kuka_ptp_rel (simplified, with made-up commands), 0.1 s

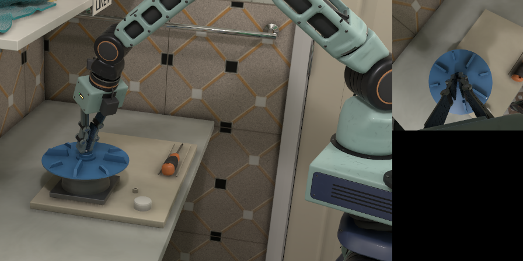R joints -43 46 -31 94 13 29 35, 624 163 136, 35 -13 -93, -36 -93 0, 8. Torso joints 424. Base. Camera -207 1276 752, 41 -83 -38, -88 -47 7

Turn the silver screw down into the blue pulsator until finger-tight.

PTP_REL {A1 -1.82, A2 2.59, A3 -3.00, A4 -3.02, A5 1.25, A6 4.48, A7 7.78}
GRIP(0.0)
